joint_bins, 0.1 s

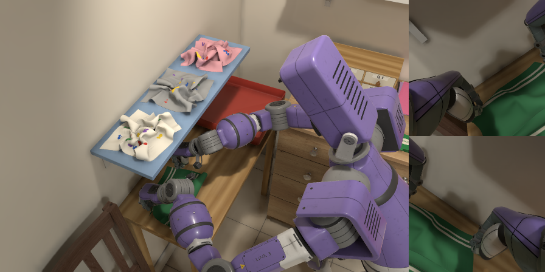R joints 94 14 -70 83 21 -76 64, 646 15 56, 14 0 -99, 99 0 14, 0, tips 13 41 123, 22 49 125, 4 50 125, -13 51 122. L joints 86 43 -58 96 32 -65 49, 643 195 55, 14 0 -99, -99 0 -14, 0, tips 16 -46 122, 21 -57 125, 4 -54 124, -12 -51 122. Torso joints 343. Base. Camera 117 732 1168, 34 -59 -73, -89 -46 -4

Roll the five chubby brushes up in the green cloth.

129 126 128 124 130 129 126 0 128 126 128 128 130 128 128 129 128 128 128 128 128 128 128 128 128 128 128 0 128 128 128 128 128 128 128 128 128 128 128 128 128 128 128 128
